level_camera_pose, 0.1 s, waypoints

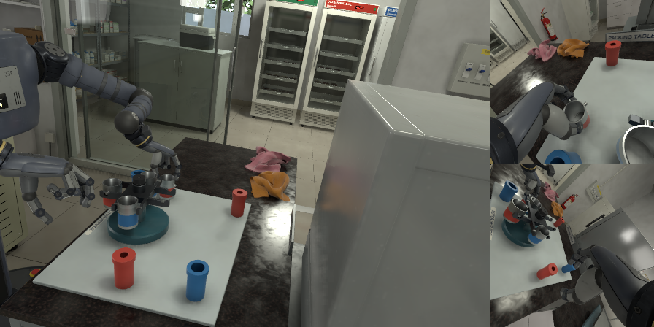R -295 371 535, 34 94 -2, 70 -24 67, 52, tips 15 13 124, 24 80 125, 6 80 125, -10 40 66, -21 39 59. L -195 516 982, 19 95 -23, -78 0 -63, 43, tips 15 -18 124, 24 -76 126, 6 -76 125, -10 -40 63, -21 -40 56. Camera 599, 5 40 92, 99 -13 0
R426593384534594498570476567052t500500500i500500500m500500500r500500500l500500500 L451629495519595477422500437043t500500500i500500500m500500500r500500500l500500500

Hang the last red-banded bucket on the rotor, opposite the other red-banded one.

R426593384534594498570476567053l501500500 L451619495519595477422500438028t502468490i498521495m500517495r500500495l500500497
